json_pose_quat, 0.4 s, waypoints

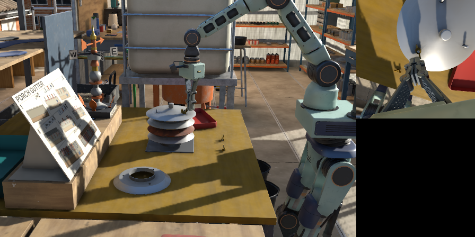R 560 15 1062, 0 0 -100, 63 -78 0, 0. Base. Camera 556 1664 1548, 3 -95 -31, -100 -4 1
{"arm": {"position": [0.560, 0.015, 1.062], "rotation": [0.000, 0.943, 0.332, 0.003], "gripper": 0.000}, "base": [0.000, 0.000, 0.000]}

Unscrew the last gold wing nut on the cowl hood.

{"arm": {"position": [0.599, -0.002, 1.062], "rotation": [-0.001, 0.946, 0.326, 0.000], "gripper": 0.001}}
